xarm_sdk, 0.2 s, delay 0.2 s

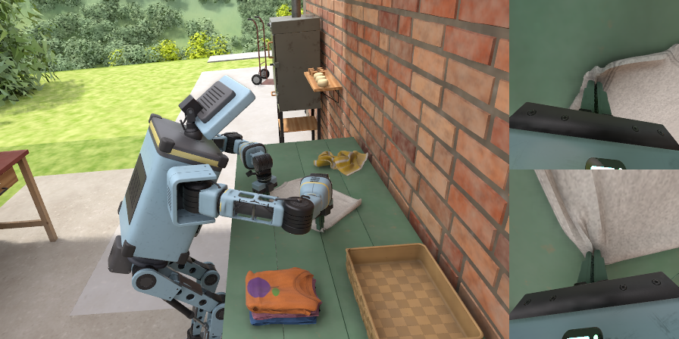R 541 -224 795, 1 0 -100, 95 31 1, 2. L 417 55 796, 1 1 -100, 95 32 1, 3. Base. Camera -84 -1344 1717, 28 85 -45, 93 -35 -9
right.set_servo_cartesian([541.0, -223.6, 795.2, 179.6, 0.3, 108.0])
right.set_gripper_position(19)
left.set_servo_cartesian([417.0, 54.9, 796.3, 179.4, -0.3, 108.8])
left.set_gripper_position(22)
base.move(0.0, 0.0, 0.0)

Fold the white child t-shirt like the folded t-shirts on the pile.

right.set_servo_cartesian([542.8, -223.4, 795.1, 180.7, 0.5, 108.5])
right.set_gripper_position(15)
left.set_servo_cartesian([420.0, 56.2, 798.1, 179.9, -0.4, 108.8])
left.set_gripper_position(41)
base.move(0.1, 0.0, 0.0)
